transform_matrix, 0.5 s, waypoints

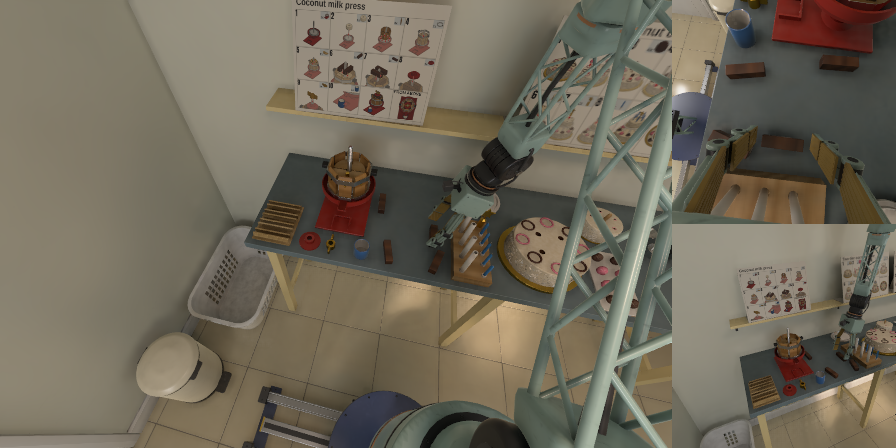R 672 25 55, 0 24 -97, 100 -2 0, 102. Base. Camera 52 227 844, 58 13 -81, 22 -97 0
matrix: 0.017 1.000 0.003 0.672 0.970 -0.017 0.241 0.025 0.242 -0.001 -0.970 0.055; gripper: 0.102
base: 0.000 0.000 0.000

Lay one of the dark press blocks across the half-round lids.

matrix: 0.015 1.000 0.010 0.673 0.970 -0.017 0.243 0.029 0.244 0.006 -0.970 0.038; gripper: 0.070
